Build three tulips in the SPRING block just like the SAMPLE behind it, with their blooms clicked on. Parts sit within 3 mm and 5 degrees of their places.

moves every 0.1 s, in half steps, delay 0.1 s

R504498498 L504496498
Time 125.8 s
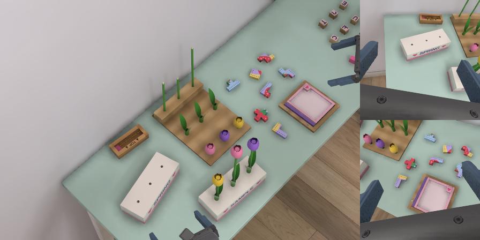C559 R596829491426563521521491597110e732871506 L484825374457550575588507546110e487888249

B503501500
B512502500
R501498502 B522504500
B530505500
B534506499
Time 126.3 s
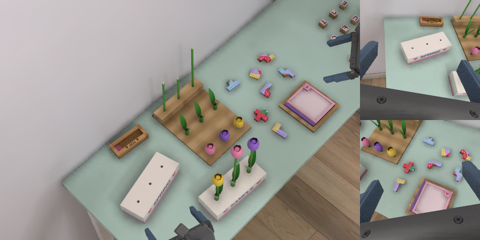C559 R590829496426564521521491597110e726871512 L479825380457550575588507546110e481887254

B534506499
B529505500
B518503500
hold
hold
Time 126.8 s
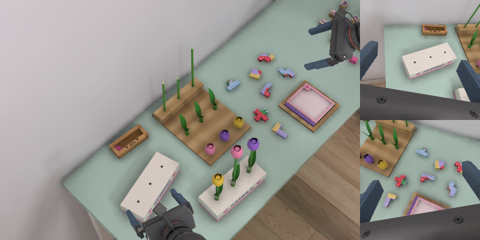C559 R582829505426564521521492597110e719870520 L470825389457550575588507546110e473888264

hold
L499500503
hold
hold
hold
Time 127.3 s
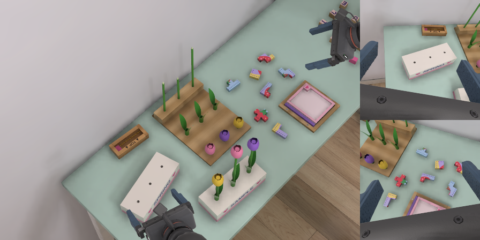C559 R582829505426564521521492597110e718871520 L470825389457550575588507546110e473888263

hold
hold
R500498500
R493498499498500501500
R485498497496500500500e485496506
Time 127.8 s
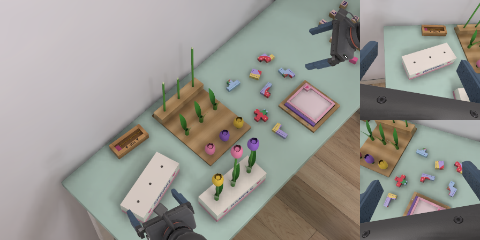C559 R582829505426564521521492597110e718871520 L470825389457550575588507546110e473888263

R478496493496500500500e477490508
R471494493496500500500e472486511
R463496490493500499500e468486512
R455496488491500500500e459480513
R449496484491500500500e450476513
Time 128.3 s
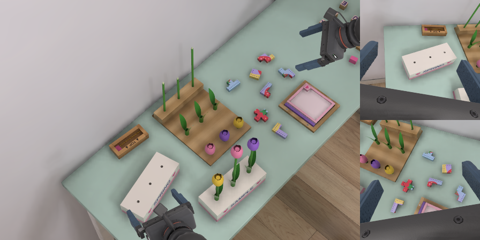C559 R572829503426565517521498598110e710866523 L470825389457550575588507546110e473887263

R443496483490500498500e447472515
R438496481489500497500e445464516
R432496479489500497500e440458514
R430496476489502497500e434456513
R427498473489504497500e436450512
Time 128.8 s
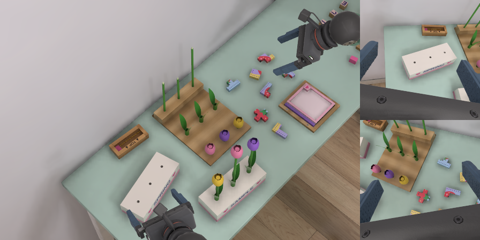C559 R555828498428569511522506597110e696856527 L470825389457550575588507546110e473887263

R427500473491504496500e437442509
R423500471493504495500e431436507
R424502473494506492500e429432504
R426504476494508492500e429432499 Le503500501
R429504477494510494500e432428496
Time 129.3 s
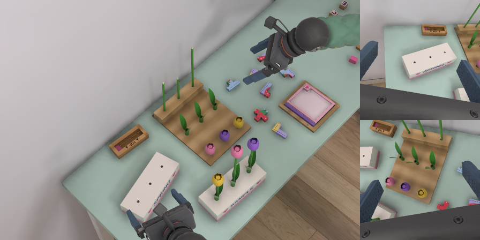C559 R534829491433574510527512596110e679837528 L470824389457550575588507546110e473887264

R432510479496510493500e434428492
R434504483498510492500e434420487
R441506486500512491500e437420484
R442508490501514493500e440420480
R448506496503514494500e442420476
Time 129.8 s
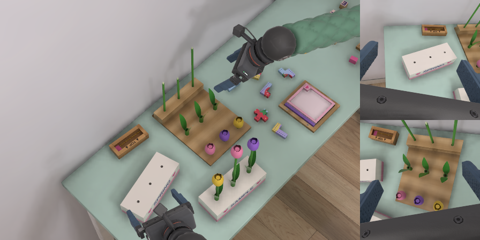C559 R516833487440579515538511592110e664816525 L470825389457550575588507546110e473887263

R454506502503516494500e448426475
R461502507504516495500e452432474
R464500510505514497500e455434472
R470500512505514497500e460438472
R474498514505514497500e462442471
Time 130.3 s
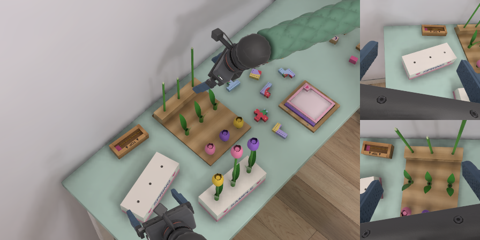C559 R505834489446580526550506586110e653797518 L470825389457550575588507546110e473887263

R479496516505514497500e465452473
R483494516506512499500e469460476
R486492516504510500500e473466478
R490492515504508500500e476472481
R494494510504506500500e478480484
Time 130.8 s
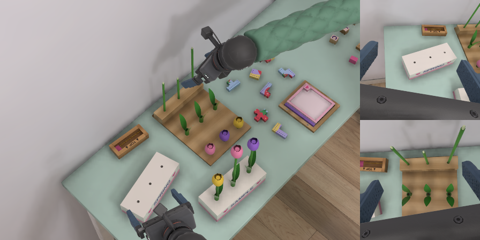C559 R500834494451580535559501581110e648785512 L470825389457550575588507546110e473887263

R497494506503506501500e480488488
R498494505e485494492
Re486502496
hold
hold
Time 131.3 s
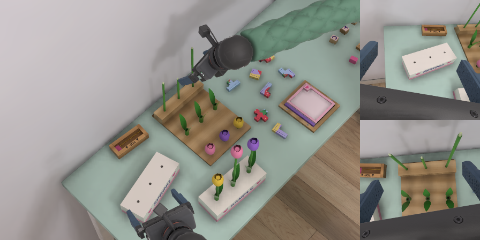C559 R499833495452579537561500579110e647782510 L470825389457550575588507546110e472887263

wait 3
R506494499
hold
hold
R504496498502500499500
hold
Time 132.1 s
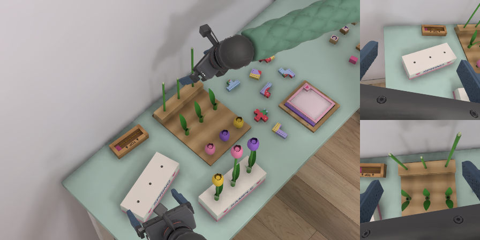C559 R499833495452579537561500579110e647782510 L470825389457550575588507546110e472887263

R504496498500500500488
R503502501 L497496486
R503506501500500500462 L488492470
R500514500 L478490450
R500520500501500502468 L471488434
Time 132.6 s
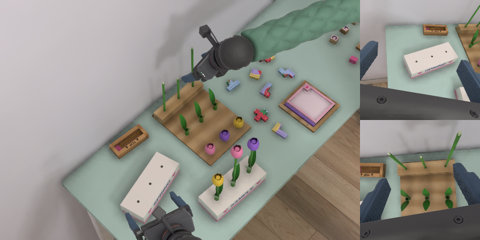C559 R499834495452579537561500579072e647783510 L468824385457550575588507546110e475893264

R499528503 L469486426
R499532503501500502492 L469486426
R497534506 L471486434
R491540509 L476488442
R490532510 L484490457
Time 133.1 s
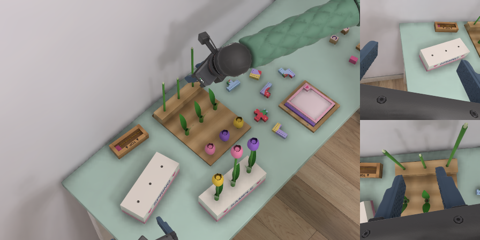C559 R498842495451579538561500579043e646786512 L461822368457550575589507546110e479903266

R492520506 L491494475
R499508503 L497494486
hold
hold
hold
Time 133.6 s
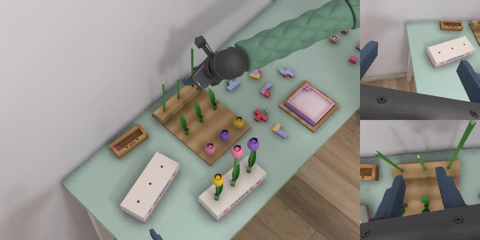C559 R496847497451579538561500579043e644790513 L458821362457550575588507546110e481906266

hold
R502498499
hold
R502498499 L504492500
hold
hold
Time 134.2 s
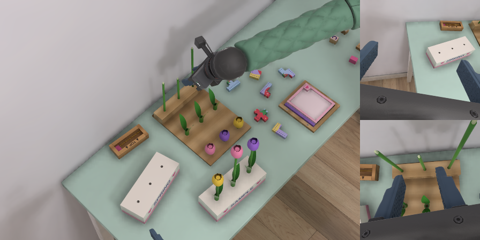C559 R496847497451579538561500579043e644790513 L458821362457550575588507546110e481905266

hold
R497516504e481510499
R491540509500500500497e475522500
R484566513 L504498500
R478580518500500500493
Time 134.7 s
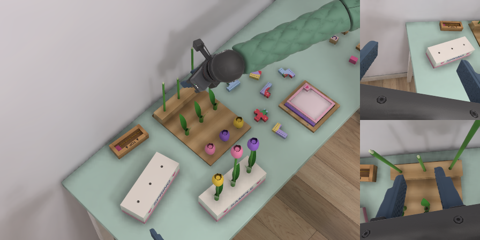C559 R494855499451579538561500579040e641793513 L458821362457550575588507546110e481905266

R474580523
R474570523500500500495e460548501
R476556519e461542498
R481540515e467534497
R488528511 L504496498
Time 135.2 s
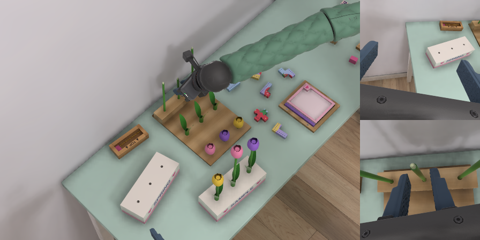C559 R487873504452579538561500579028e634803514 L458821362457550575588507546110e481905266

R493516508
R499506503
hold
R502496499501500502472
hold
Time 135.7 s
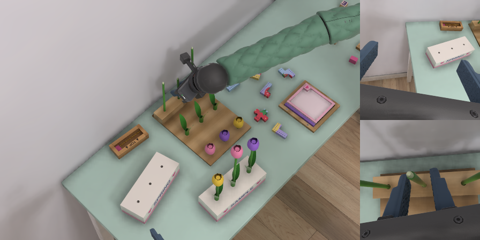C559 R485875505451579538561500579028e633805514 L458821362457550575588507546110e481905266

hold
hold
hold
hold
hold
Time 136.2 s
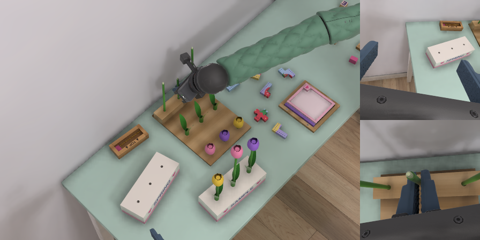C559 R485876505451579538561500579006e633805514 L458821362457550575588507546110e481905266

hold
hold
hold
R504496500
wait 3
R502476499
R502456499
R503436496
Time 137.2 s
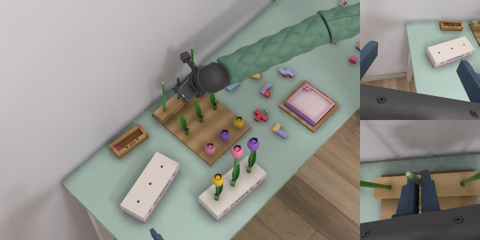C559 R485873505451579538561500579006e633805514 L458821362457550575588507546110e481905266

R503428489500496500500e497472490
R505418468500486500500e502466490
R507416444500478500500e507470492
R507420424500470500500e505476493
R502430415498464501500e502484495
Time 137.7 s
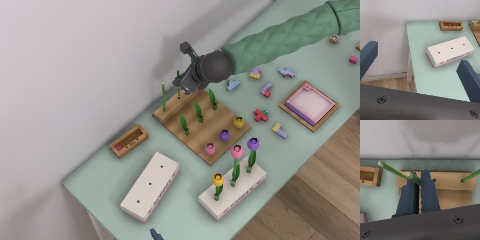C559 R486854497447579532552499585006e636796512 L458821362457550575588507546110e481905266

R492442409498460501500
R484462411500462500500
R474476409500460500500
R471486411498460501500
R467494413498460501500
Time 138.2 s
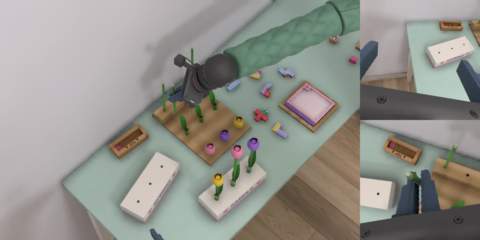C559 R481843472439579510516500599006e633794510 L458821362457550575588507546110e481905266

R464498415499462503500
R461504414501460502500e439536483
R459508415500460500500e435540480
R459512415500460500500e431546478
R458512413498462501500
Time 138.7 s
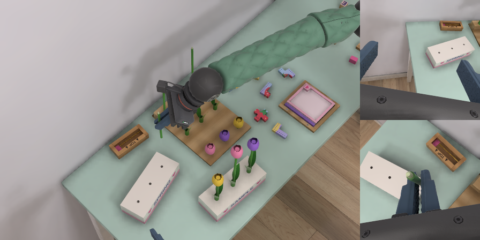C559 R470845450440579488480500598006e620802506 L458821362457550575588507546110e481905266

R461514414498462501500
R462516412499460503500
R465520412501460502500
R469522412500462500500
R471532407500462500500
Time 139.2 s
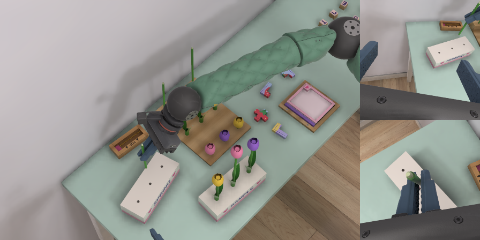C559 R460851427447579468448500585006e603815499 L458821362457550575588507546110e480905266

R476538413499466503500
R483542434499474503500
R493538461500484500500
R500528482500492500500
R502516492
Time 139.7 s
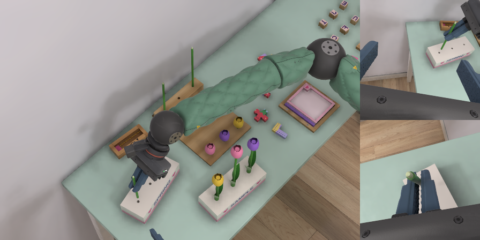C559 R455861413455578457431500573006e593826493 L458821362457550575588507546110e480904266

R502506499
hold
R502498499
hold
hold
hold
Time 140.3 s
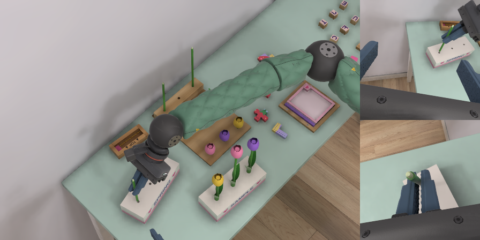C559 R455863412455578457431500573006e593826493 L458821362457550575588507546110e480905266

R504498500
R504502500
R505506502
R504508503
R503508501
R502508499
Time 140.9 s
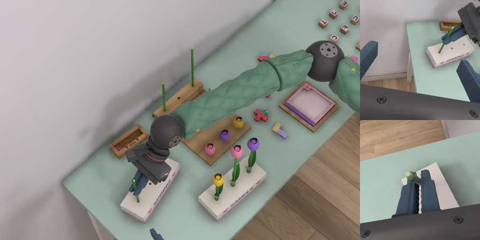C559 R455865413455578457431500573006e593828493 L458821362457550575588507546110e480905266

R504508498
R504508498
R503506501
R503506501
R503508501
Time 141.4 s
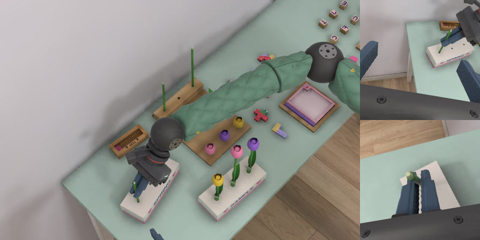C559 R455868413454578457431500573006e593829493 L458821362457550575588507546110e480905266

R504508498
R504508498
R503506501
R503508501
R503508501
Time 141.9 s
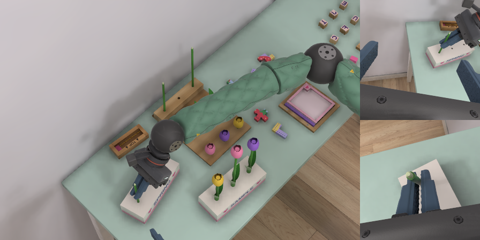C559 R455871413454578457431500573006e593831494 L458821362457550575588507546110e480905266

R504508500
R503506501
R503508501
R503506501
R504504500
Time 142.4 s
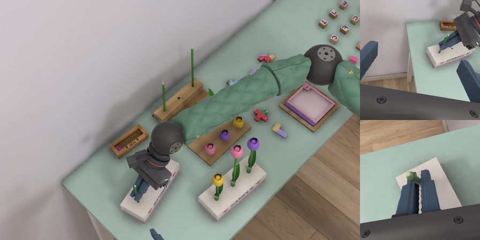C559 R455873413454578457431500573006e593833494 L458821362457550575588507546110e480905266

hold
hold
hold
R503496501500500500527
hold
hold
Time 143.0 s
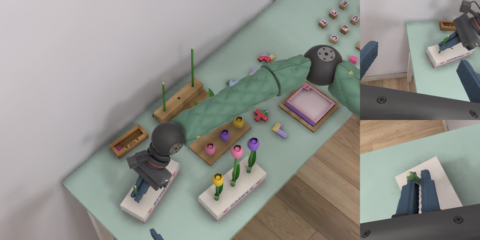C559 R455874413454578457431500573022e594833494 L458821362457550575588507546110e480905266

hold
hold
hold
R508488502
R517472511
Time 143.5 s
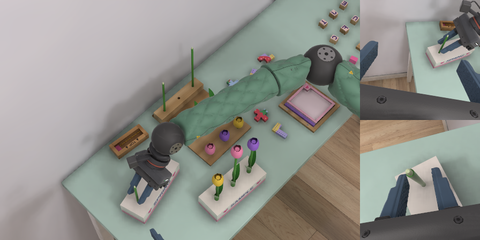C559 R456873413454578457431500573033e594833494 L458821362457550575588507546110e480905266

R530452527500502500500
R545436542500508500500e535466527
R551442550500518500500e547458534
R550464551500528500500e548454531
R544490549500536500503
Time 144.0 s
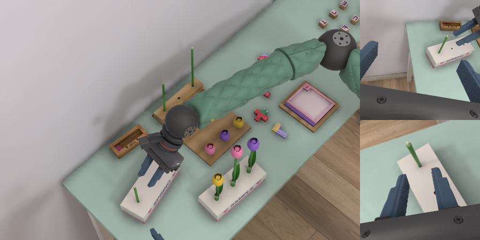C559 R465862422451578461438500579033e603824501 L458821362457550575588507546110e480904266

R542496550500540500500
R542500548500540500503
R542500550500538500500
R544500549500538500500
R544500549502540499500
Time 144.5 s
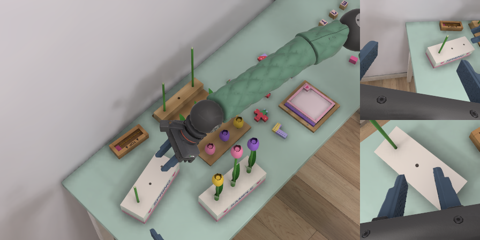C559 R475862435440578480469500595037e617812507 L458821362457550575588507546110e481905266

R547502550501540497500
R547500550500540500500
R548502552500540500504e529476507
R548500552500540500500e525476505
R548500552500540500505e526482506
